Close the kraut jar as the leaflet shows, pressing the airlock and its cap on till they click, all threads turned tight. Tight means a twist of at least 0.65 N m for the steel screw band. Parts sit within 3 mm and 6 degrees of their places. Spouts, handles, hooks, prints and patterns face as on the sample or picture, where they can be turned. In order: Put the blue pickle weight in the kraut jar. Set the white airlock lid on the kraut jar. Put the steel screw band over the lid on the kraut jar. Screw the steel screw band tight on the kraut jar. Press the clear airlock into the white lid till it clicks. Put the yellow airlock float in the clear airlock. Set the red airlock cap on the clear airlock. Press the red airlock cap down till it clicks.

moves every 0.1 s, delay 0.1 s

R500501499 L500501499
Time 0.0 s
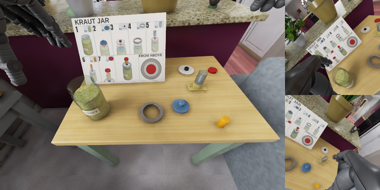C550 R544511290500600500512500599096t515488623i521606624m504606625r487607622l472604602e606501241 L454523294500600500488500401096t515512623i521394624m504394625r487393622l472396602e382513256

R500496497e499500504 L500496498e502500505
R500487495501500500500e497498509 L500488496501500500500e505499511
R499478495e495491509 L500478495e507494512
R499474496501500500500e493487508 L499474496501500500500e509490512
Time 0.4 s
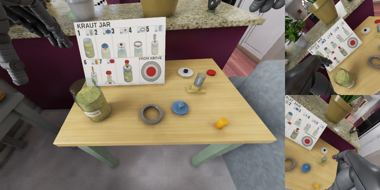C548 R545511292500600501512499599096t515488623i521606624m504606625r487607622l472604602e606505247 L454524296500600501488501401096t515512623i521394624m504394625r487393622l472396602e384517263

R500475498e494485505 L500475498e509488510
R500480500e496484502 L500480500e507487506
R501482501e497483500 L501481501e506487503
R501483501e497484499 L500483501e506488503
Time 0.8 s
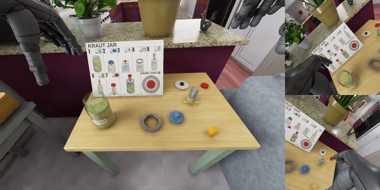C544 R546516301500600501512499599096t515488623i521606624m504606625r487607622l472604602e605513257 L455528305500600501488501401096t515512623i521394624m504394625r487393622l472396602e388527276

R501489503499500500500e498487500 L501489502499500500500e506493503
R500498504e499497503 L501498503
hold
R500503500
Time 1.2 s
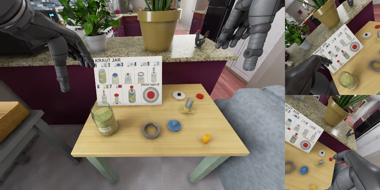C541 R547523308500600500512500599096t515488623i521606624m504606625r487607622l472604602e605520263 L456535312500600500487500401096t515512623i521394624m504394625r487393622l472396602e390534282

R500499499500500500500 L500499499
L500498498500500500500
hold
L500500499 B501506508
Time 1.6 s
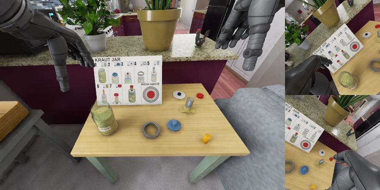C541 R547522308500600500512500599096t515488623i521606624m504606625r487607622l472604602e605519263 L456534312500600500487500401096t515512623i521394624m504394625r487393622l472396602e390534282

B502517524
R497500499 B502530542
B502538553
B502540555
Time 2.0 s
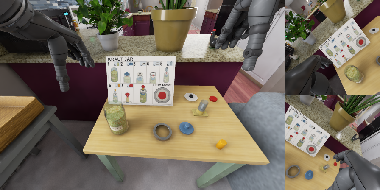C541 R547522308500600500512500599096t515488623i521606624m504606625r487607622l472604602e605519263 L456534312500600500487500401096t515512623i521394624m504394625r487393622l472396602e390534282

B502535548
B502525534
B501510515
hold
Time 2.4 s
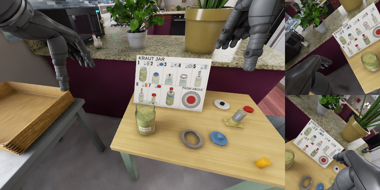C541 R547522308501600500512500599096t515488623i521606624m504606625r487607622l472604602e606519262 L457535312501600500487500401096t515512623i521394624m504394625r487393622l472396602e392534282

hold
hold
hold
hold
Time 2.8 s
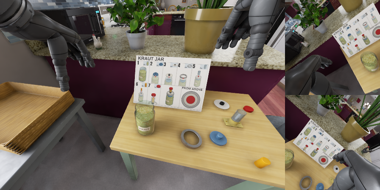C541 R547522308500600500512500599096t515488623i521606624m504606625r487607622l472604602e605519263 L456534312500600500487500401096t515512623i521394624m504394625r487393622l472396602e391534282

hold
hold
Rm500499500
Ri498500500m500485500r500492501l500499501
Ri496500500m500453485r500462496l502480507
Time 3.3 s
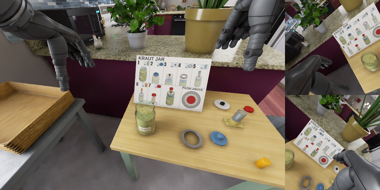C541 R547522308500600500512500599096t515488623i521606624m504606625r487607622l472604602e605519263 L456534312500600500487500401096t515512623i521394624m504394625r487393622l472396602e390534282

Ri495500500m501444465r502437471l505448498
Rm502457453r502445450l507437471
Ri498500500m502481463r502472451l505457452
Rr501495472l502486460
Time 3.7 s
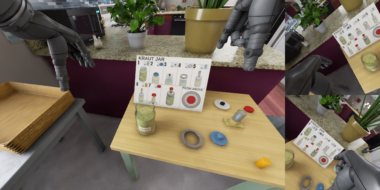C541 R547522308500600500512500599073t515488623i516604624m505546586r489541585l478543590e605519263 L456534312500600500487500401096t515512623i521394624m504394625r487393622l472396602e390534282

Rl500500481
Rr500501497
R501504499t500505501i500495501r500500498l501500498 L499498500
R504511500t500511501i500489501e508500492 L498492502e499490495
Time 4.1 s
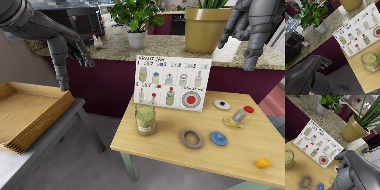C541 R547522308500600500512500599072t515488623i516605624m506543575r490540567l478539560e605520263 L456534312500600500487500401096t515512623i521394624m504394625r487393622l472396602e390534282

R509520500t500512501i500489501e515501485 L495490508e496487491
R513527500t500513500i500487500e520503480 L491493515e493491490
R516535501t500512500i500487500e523507478 L487500520e492497489
R518541502t499513500i499487500e523515480 L484507519e487500487
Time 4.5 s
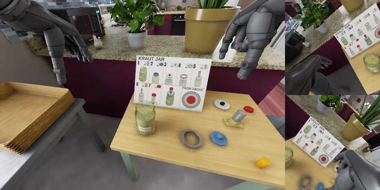C541 R551531309500600500513500599049t515503624i516590625m506543575r490540566l479539560e613521255 L453531317500600500487500401096t515512623i521394624m504394625r487393622l472396602e388530279

R520545501t500514500i500487500 L483509514e488502488
R521547501t500502500i500499500 L486507509
R522547501t501510499i501490499m500500498r500500499l500500499 L491505505
R522548502t500499500i500498500m500501500r501500500l500501500 L496504502
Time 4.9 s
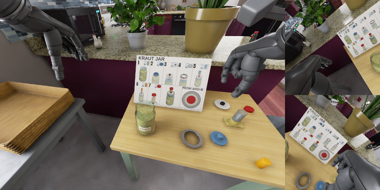C541 R559550309500600500512500599032t515514624i515579625m506543575r490540566l479539560e622532248 L447534323500600500487500401096t515512623i521394624m504394625r487393622l472396602e384532275

R521548502t500503500i500496500r501500500l500500501 L499501500
R521548502t500502500i500498500m500500501r500501500l500500501
R521548502t501519497i501482497m500500498r499500498l500500498
R521547502t500501500i499500500m500499500r499500500l500500499
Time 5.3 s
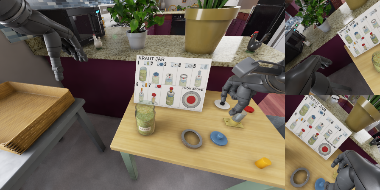C541 R568570311500600500512500599025t515518624i516573625m506544574r490540566l479539560e629544241 L446534323500600500487500401096t515512623i521394624m504394625r487393622l472396602e383532274

R522547502t500506500i500496500
R522548502t499492501i499510501m500500501r500500501l500500501
R521547502
R519544502
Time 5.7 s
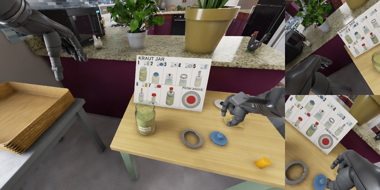C541 R577588312500600500512501599017t515524624i516569625m506543574r490540566l478539559e632551234 L446534323500600500487500401096t515512623i521394624m504394625r487393622l472396602e383532274

R517540501
R514535501
R510528500
R506521500
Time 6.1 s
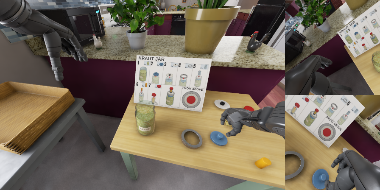C541 R584605313500600500512500599025t515520624i515574625m506543574r490540566l478539559e633556229 L446534323500600500487500401096t515512623i521394624m504394625r487393622l472396602e383532275

R503514500
hold
hold
hold
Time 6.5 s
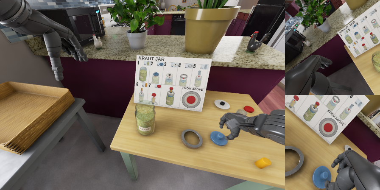C541 R586611313500600500512500599025t515520624i515574625m506543574r490540566l478539559e634558228 L446534323500600500487500401096t515512623i521394624m504394625r487393622l472396602e383532275

R500500499
L500501499
hold
L500501498
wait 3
R500508499
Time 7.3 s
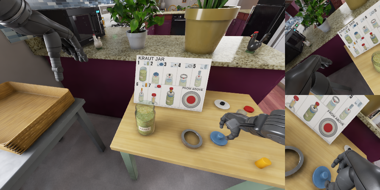C541 R586611313500600500512500599025t515520624i515574625m506543574r490540566l478539559e634558228 L446534323500600500487500401096t515512623i521394624m504394625r487393622l472396602e383532274

R499515500
R499517500500501500500
R499515500
R500511499
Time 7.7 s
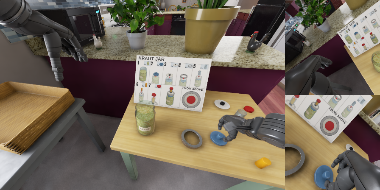C541 R585616313500600500513500599025t515520624i515574625m506543574r490540566l478539559e633559228 L446534323500600500487500401096t515512623i521394624m504394625r487393622l472396602e383532274

R500507499
hold
hold
hold
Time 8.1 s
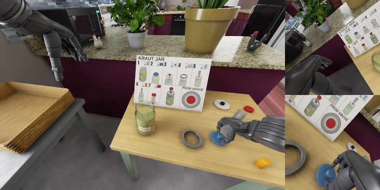C541 R585619313500600500513500599025t515520624i515574625m506543574r490540566l478539559e633560229 L446534323500600500487500401096t515512623i521394624m504394625r487393622l472396602e383532274

Rt500505500i500496500
hold
hold
Rt500504500i500497500
Ri500496500
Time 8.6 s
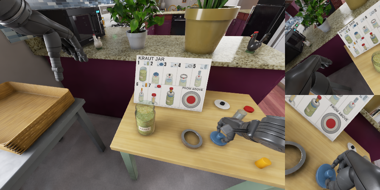C541 R585619313500600500513500599018t515524624i515571625m506543574r490540566l478539559e633560229 L446534323500600500487500401096t515512623i521394624m504394625r487393622l472396602e383532274

Rt500503500
Rt500503500i500496500
Rt500503500i500497500
Rt500503500i500496500
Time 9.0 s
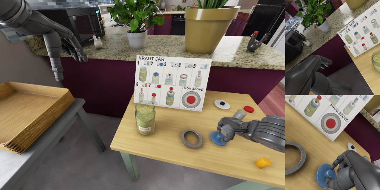C541 R585619313500600500513500599013t515528624i515567625m506543574r490540566l478539559e633560229 L446534323500600500487500401096t515512623i521394624m504394625r487393622l472396602e383532274

Rt500503500i500496500
Rt500503500i500496500
Rt500504500i500498500
Rt500504499i500496499
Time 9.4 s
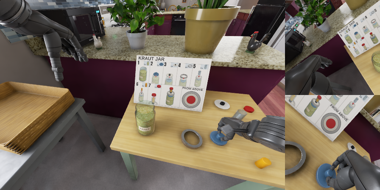C541 R585619313500600500513500599008t515531624i515564626m506543574r490540566l478539559e633560229 L446534323500600500487500401096t515512623i521394624m504394625r487393622l472396602e383532274

Rt501512496i502488496m500500497r500500498l501500498
Rt502520493i503480492r500500497
Rt502521493i503479492m500500497l501501497
R500498500i504479492m500500497r500500497
R500495500t502521492m500500497r500500497l501500498
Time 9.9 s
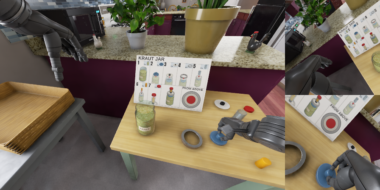C541 R585619313500600500513500599006t515532624i515562625m506544571r490540563l479539557e633560229 L446534323500600500487500401096t515512623i521394624m504394625r487393622l472396602e383532274

R497489500m500500497l500500498e500493502
R491482500m500500497r500500497l500500498
R482475501
R472471502t504520493m500500497r500501497l500501498
